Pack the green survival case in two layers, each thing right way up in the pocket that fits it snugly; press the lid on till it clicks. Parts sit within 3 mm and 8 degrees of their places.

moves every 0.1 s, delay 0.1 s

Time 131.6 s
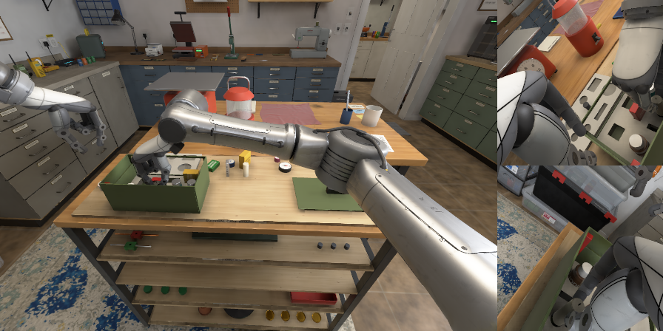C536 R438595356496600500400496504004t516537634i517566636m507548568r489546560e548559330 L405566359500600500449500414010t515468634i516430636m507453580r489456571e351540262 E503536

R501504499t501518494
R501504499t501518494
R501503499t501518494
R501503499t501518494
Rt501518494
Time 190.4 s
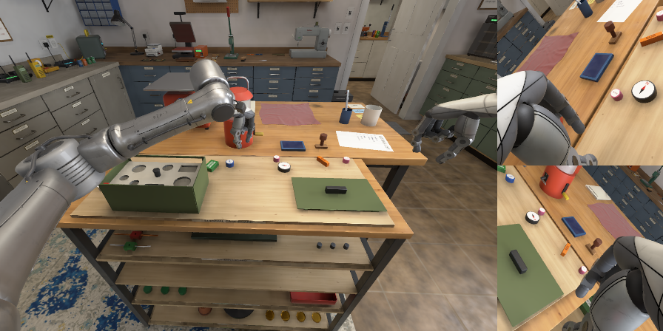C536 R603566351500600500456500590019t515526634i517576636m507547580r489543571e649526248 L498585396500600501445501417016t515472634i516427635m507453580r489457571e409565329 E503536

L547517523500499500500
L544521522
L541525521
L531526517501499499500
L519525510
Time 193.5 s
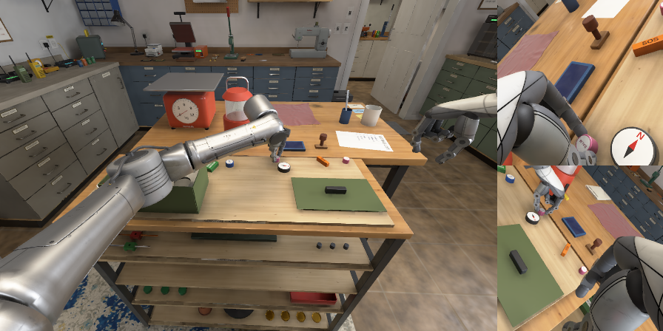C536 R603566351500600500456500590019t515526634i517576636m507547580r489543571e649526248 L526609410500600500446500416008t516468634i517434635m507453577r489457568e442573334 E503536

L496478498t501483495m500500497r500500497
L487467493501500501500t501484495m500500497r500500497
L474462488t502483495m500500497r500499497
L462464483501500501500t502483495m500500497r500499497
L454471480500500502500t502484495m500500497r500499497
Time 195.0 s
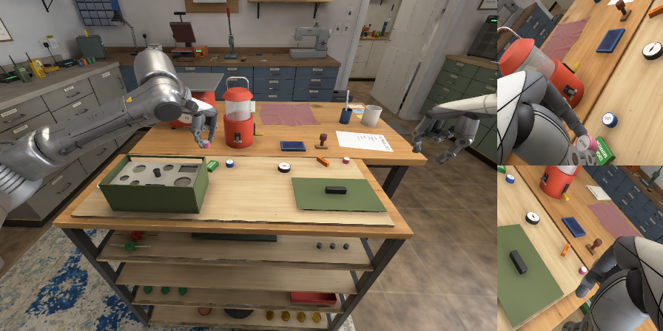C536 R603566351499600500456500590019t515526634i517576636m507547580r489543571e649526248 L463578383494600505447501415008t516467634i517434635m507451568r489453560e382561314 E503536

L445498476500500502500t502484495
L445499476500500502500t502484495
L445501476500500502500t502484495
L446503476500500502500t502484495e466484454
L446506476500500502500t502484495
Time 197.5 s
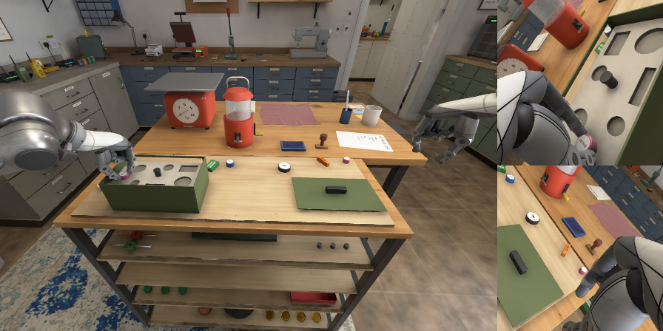C536 R603566351500600500456500590019t515526634i517576636m507547580r489543571e650526248 L414590362492599508447503416008t516467634i517434636m507451568r489453560e350551267 E503536

L498501501495500493500t501484495
L498501501496500493500t501484495
Lt501484495
Lt502484495
Lt502484495
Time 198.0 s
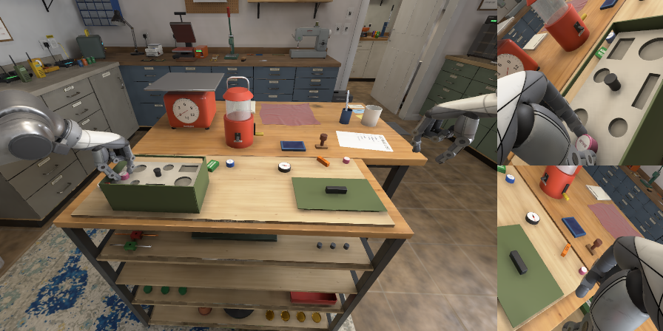C536 R603566351500600500456500590019t515526634i517576636m507547580r489543571e650526248 L413590363501600503447503415008t516467634i517434636m507451568r489453560e350551267 E503536

Lt502484495
L499501499t502484495
Lt502484495
Lt500492498i501509497
Lt500501500i500501500
Li500499500
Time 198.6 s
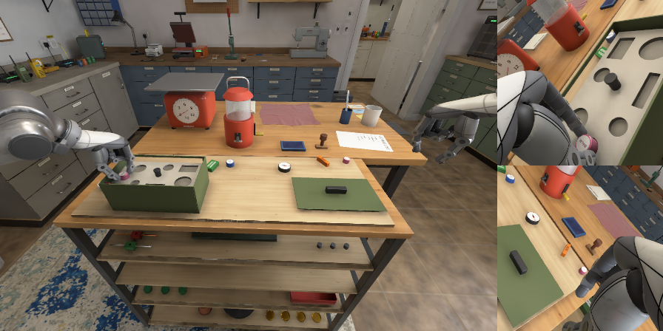C536 R603566351500600500456500590019t515526634i517576636m507547580r489543571e650526248 L413590363501600503447503415010t515469634i517434636m507451568r489453560e350551267 E503536

hold
Lt500500499i500499500
Lt500501500i500499500
Lt499504500i499496500
hold
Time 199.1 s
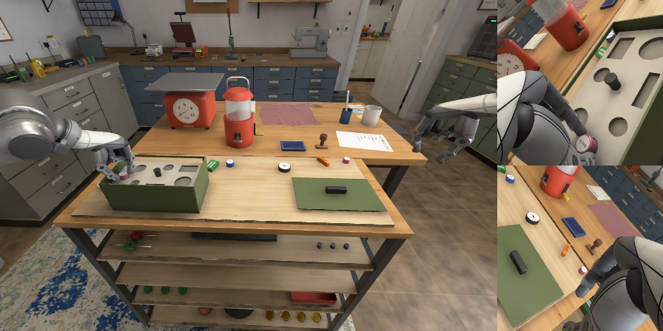C536 R603566351500600500456500590019t515526634i517576636m507547580r489543571e650526248 L413590363500600503447503415013t515471634i516431636m507451568r489453560e350551267 E503536

Lt500502500i500496499m500501503r500501503
Lm500502505r500501506
L500495499t500502500i500496500m500501508r500501506
L500487499t499505500i500494500m499501508r500501506
L494478501499502500500t499506500i500493500m500500502r500502505
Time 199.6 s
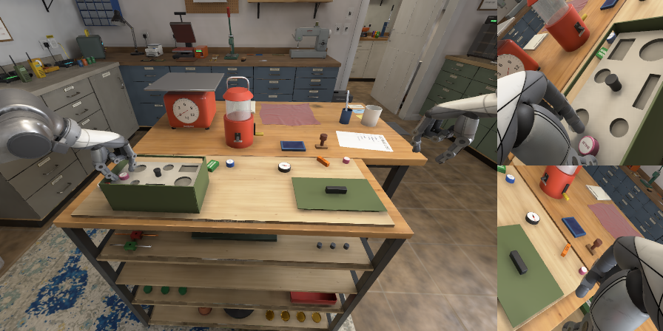C536 R603566351500600500456500590019t515526634i517576636m507547580r489543571e650526248 L413588362501600503447503415020t514475634i516424635m507453576r489455567e350550267 E503536

L484471505499505500500m500500502
L472477510499508500500m500500502r500501502
L461493514499510500500m500500504
L457511516499510500500
L459525515499509500500
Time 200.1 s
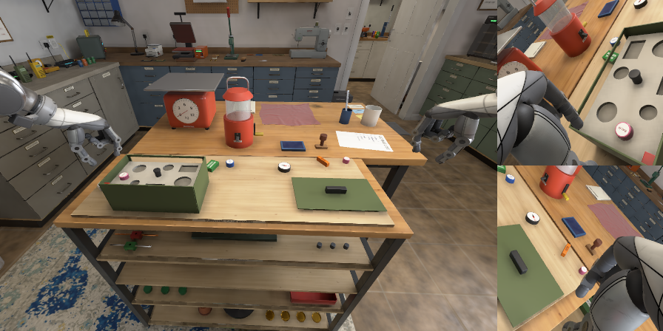C536 R603566351500600500456500590019t515526634i517576636m507547580r489543571e649526248 L400580368501600501437502423026t514479634i516419635m507454580r489457571e350548268 E503536

L468535512500508501500
L477540508500507501500
L486538504500506501500
L493530501500504501500e501510504
L498519500
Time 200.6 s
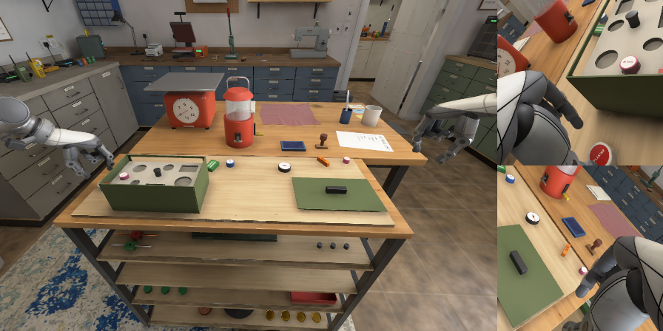C536 R604566351500600500456500590019t515526634i517576636m507547580r489543571e650526248 L387598372501600500427501432026t514479634i516419635m507453580r489457571e351558271 E503536

L500508499500500501500
hold
hold
hold
L501505499
L501510499
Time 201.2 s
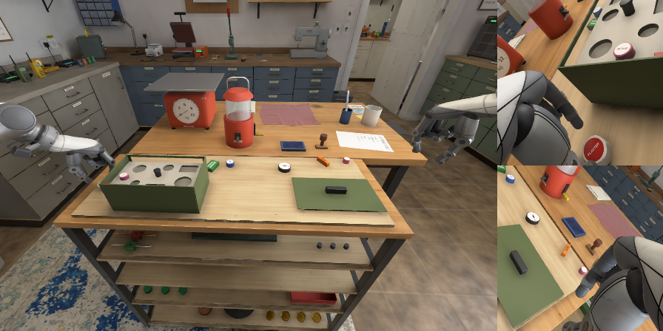C536 R603566351500600500456500590019t515526634i517576636m507547580r489543571e650526248 L387601373500600500426500432026t514479634i516419635m507453580r489457571e351559272 E503536

L501513499
L500512499
L500511499
L500509499
L500506499
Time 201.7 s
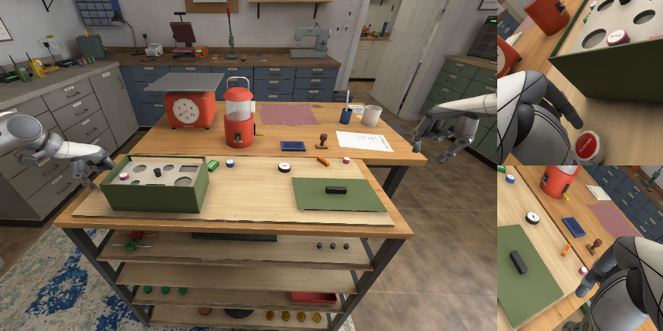C536 R603566351500600500456500590019t515526634i517576636m507547580r489543571e650526248 L387607373500600500427500432026t514479634i516419635m507453580r489457571e351561272 E503536

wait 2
Lt500499500i500501500
Lt501496500i500504500
hold
Li500504500
Lt501497500i500504500
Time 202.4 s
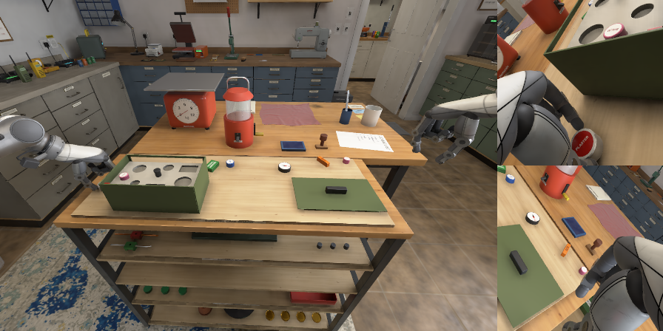C536 R603566351500600500456500590019t515526634i517576636m507547580r489543571e650526248 L387608373500600500427500432022t514476634i516422635m507453580r489457571e351562271 E503536

hold
Lt500501500i500499500
Lt500495499i501506499m500500499r500500499
Lt501488498i502512497m500500496r500500497
Lt501484497i502516496
L500499499t501485496m500500496r500500497
L500490499t501484496i501516496m500500497r500500497
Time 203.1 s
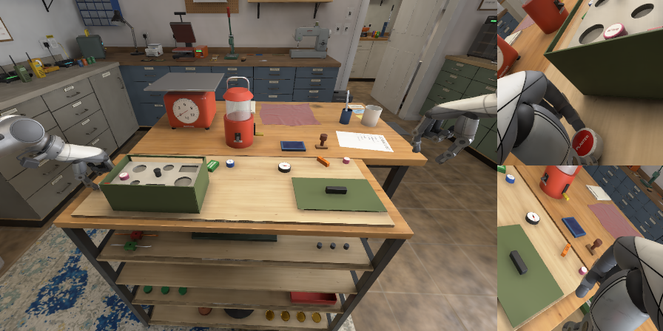C536 R603566351500600500456500590019t515526634i517576636m507547580r489543571e650526248 L387608373500600500427500432018t515474634i517426635m507453577r489457568e351562271 E503536

L501479499t501484496m500500497r500500497
L505467499t501484496m500500497r500500497
L510459498501500501500t501484496m500500497r500499497
L518455498502500502500t501484496m500500497r500499497
L526456498t501484496m500500497r500499497
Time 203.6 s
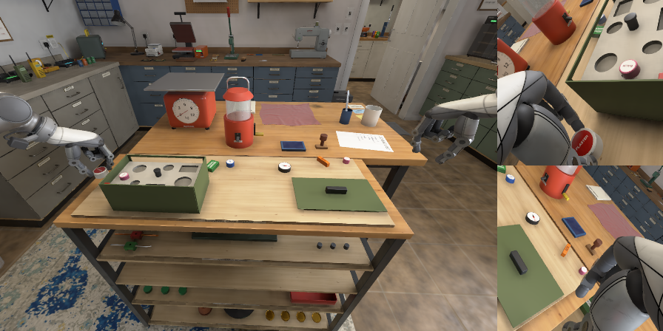C536 R603566351500600500456500590019t515526634i517576636m507547580r489543571e650526248 L391591373499600501427500432017t515473633i516426635m507453571r489456563e352556273 E503536

L535462499502500501500t501484496m500499497r500499498
L542470499502500502500t501484496
L548483498502500502500t501484496i503516496r500498499e509497520
L549495498502500502500t501484496m500499499e509500519
Re499498502 L538511498502501501500t500484496
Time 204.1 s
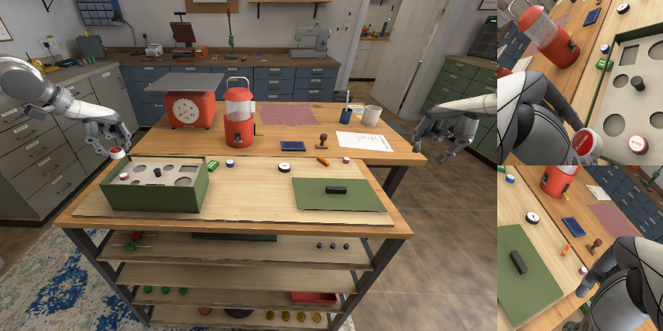C536 R603566351500600500456500590019t515526634i517576636m507547580r489543571e650526248 L412577373495600504427499432018t515473633i517426635m507452568r489454560e355553281 E503536

L525524498502501500500t500484496
L511526499t501484496
L503521499t501484496
L500512499t501484496
Lt501484496
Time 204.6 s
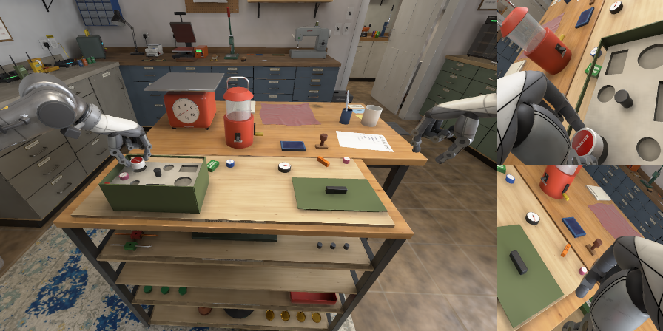C536 R603566351500600500456500590019t515526634i517576636m507547580r489543571e650526248 L419587373495600506426500432018t515473633i517426635m507451568r489453560e356557282 E503536

Lt501484496
Lt501484496
Lt501484496
L499502499501500501500t501484496
L498503499t501484496
L499504499t501484496
L499504499t501484496
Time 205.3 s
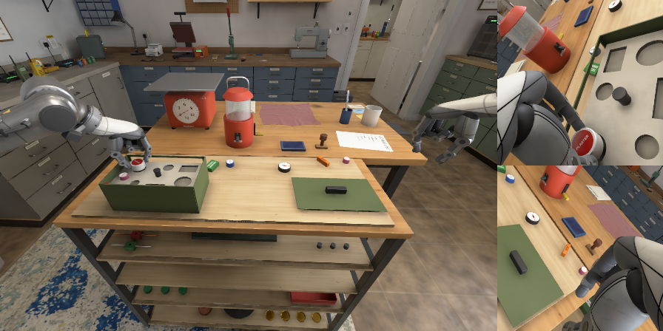C536 R603566351500600500456500590019t515526634i517576636m507547580r489543571e649526248 L419588373494600507426500433018t515473633i517426635m507451568r489453560e355557281 E503536

L500504499t501484496
L500503499t501484496
Lt501484496
L501501498500500499500t501484496
L500501498498500498500t501484496
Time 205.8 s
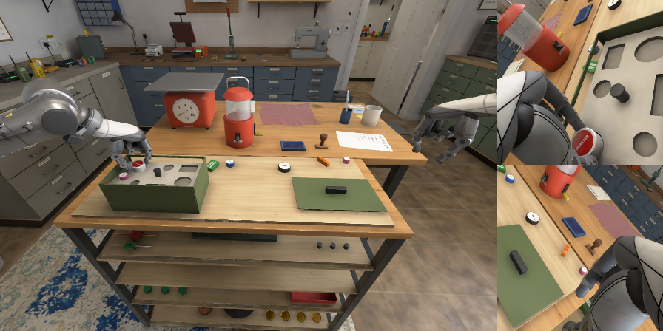C536 R603566351500600500456500590019t515526634i517576636m507547580r489543571e649526248 L419590373494600507426500433018t515473633i517426635m507451568r489453560e355558281 E503536

L499502499497500497500t501484496
L499502501496500496500t501484496
L498503501496500496500t501484496
Lt501484496
Lt501484496
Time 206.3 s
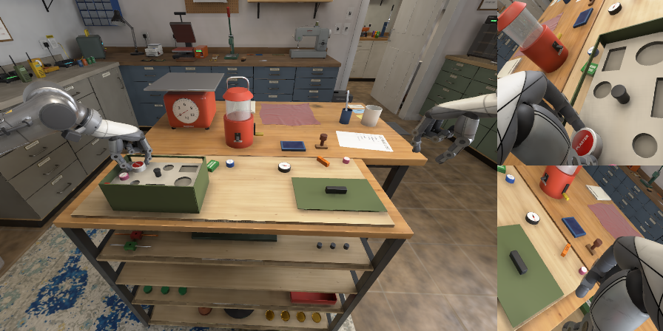C536 R603566351500600500456500590019t515526634i517576636m507547580r489543571e649526248 L419590373499600502426501433018t515473633i517426635m507451568r489453560e356559282 E503536

Lt501484496
Lt501484496
Lt500488497i501512497
Lt500496499i500504499
Lt500501500i500499500
hold
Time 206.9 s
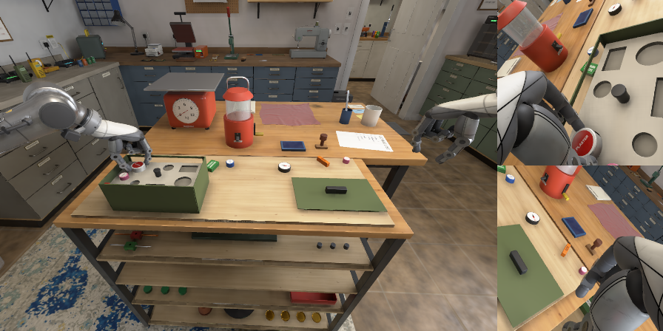C536 R603566351500600500456500590019t515526634i517576636m507547580r489543571e649526248 L419591373500600501426501432020t515474634i516425635m507451568r489453560e356559282 E503536

Lt500501500
Li500499500
Lt499502500i500498500
hold
L500499499m500501502r500501502
L500489499t499505500i500495500m500501506r500502505
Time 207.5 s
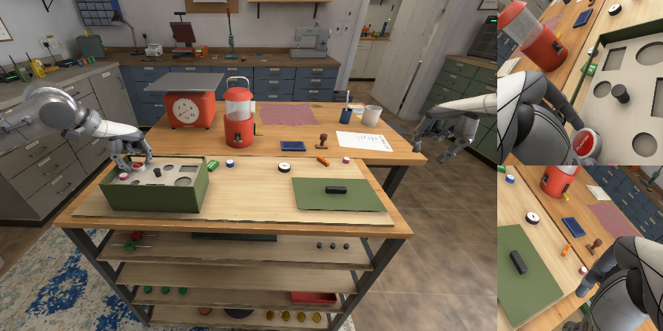C536 R603566351500600500456500590019t515526634i517576636m507547580r489543571e649526248 L419591373500600501426501432023t514477634i517422635m507451568r489453560e356559282 E503536

L503479500t499505500i500494500m500502508r500503507
L517476503t499505500m500501508r500502507
L533479506m499500506r500501505
L547487509r500500503
L554495511m500499502r500500502
